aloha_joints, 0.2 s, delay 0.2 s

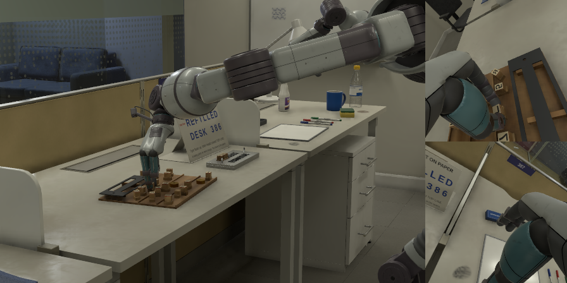R joints 77 55 -34 129 52 -97 51, 647 -248 288, 0 0 -100, 100 0 0, 119, tips 21 -14 152, 30 130 154, 6 130 155. L joints 95 62 -83 87 58 -106 144, 675 581 35, 1 0 -100, 48 -88 0, 2, tips 21 -42 153, 24 -75 155, 9 -54 84. Torso joints 419. Base. Camera -602 2032 555, 58 -79 -20, -81 -59 0
[1.666, 1.088, -1.453, 1.517, 1.015, -1.843, 2.515, 0.02, 0.021, -0.042, 0.153, 0.024, -0.075, 0.155, 0.009, -0.054, 0.084, 1.350, 0.965, -0.599, 2.254, 0.903, -1.700, 0.887, 1.00, 0.021, -0.014, 0.152, 0.030, 0.130, 0.154, 0.006, 0.130, 0.155, 0.419, 0.000, 0.000, 0.000]

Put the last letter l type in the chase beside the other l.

[1.681, 1.099, -1.440, 1.540, 1.019, -1.871, 2.507, 0.00, 0.023, -0.055, 0.149, 0.026, -0.062, 0.150, 0.009, -0.054, 0.079, 1.350, 0.965, -0.599, 2.254, 0.903, -1.700, 0.887, 1.00, 0.021, -0.014, 0.152, 0.030, 0.130, 0.154, 0.006, 0.130, 0.155, 0.419, 0.000, 0.000, 0.000]
